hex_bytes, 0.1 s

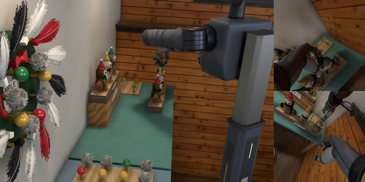R 457 569 1960, 0 100 0, -97 0 24, 14, tips 14 26 125, 15 68 125, 6 43 74, -10 41 66, -21 39 59. L 190 592 1986, 0 100 1, 91 1 -41, 22, tips 15 -29 124, 24 -65 125, 6 -66 125, -10 -43 56, -22 -42 51. Base. Camera 775, 2 37 93, 100 -5 0

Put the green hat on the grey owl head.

800800800800800800D9A8008008008008008008008008008008008008008008007FA7FC8208018007E4ED4800800800800800800800800800800800800800800800800800800
